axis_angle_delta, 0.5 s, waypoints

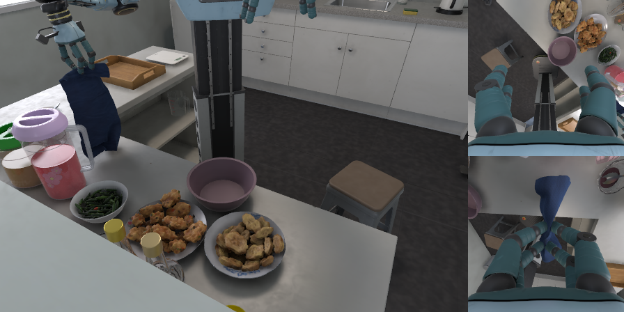R 91 -468 323, 5 16 -99, -70 -70 -15, 0, tips 18 -4 131, 19 11 131, -19 5 131, -19 -11 131. L 495 -5 535, 0 0 -100, 0 -100 0, 112, tips 19 66 131, 19 -66 131, -19 -66 131, -19 66 131. Camera 1120 -270 678, -77 21 -60, 27 96 -1

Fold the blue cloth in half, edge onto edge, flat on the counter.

right position: -4.0 -4.5 5.8; rotation: 0.85 -0.53 -0.01 1.6; thumb: 0.0 2.6 -1.8; index: 0.0 -3.8 -2.7; middle: 0.0 -3.8 -3.0; ring: 0.0 3.7 -2.7
left position: 0.0 0.0 0.0
